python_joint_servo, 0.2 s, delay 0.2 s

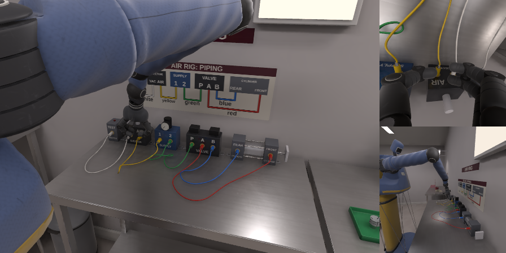R joints 99 25 -122 101 -43 -9 66, 826 -16 85, 27 23 -93, -15 97 19, 23, tips 0 -23 158, 15 22 160, -15 22 160. Torso joints 866. Base. Camera -143 -530 636, 88 22 -43, 25 -97 1
arm.servo_j([1.726, 0.434, -2.134, 1.757, -0.756, -0.158, 1.153])
arm.gripper.move(0.023)
arm.move_thumb(0.000, -0.023, 0.158)
arm.move_index(0.015, 0.022, 0.160)
arm.move_middle(-0.015, 0.022, 0.160)
torso.move(0.866)
base.move(0.000, 0.000, 0.000)

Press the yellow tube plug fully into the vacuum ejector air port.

arm.servo_j([1.690, 0.448, -2.134, 1.690, -0.699, -0.087, 1.090])
arm.move_thumb(0.000, -0.024, 0.159)
arm.move_index(0.015, 0.023, 0.160)
arm.move_middle(-0.015, 0.021, 0.160)
torso.move(0.863)
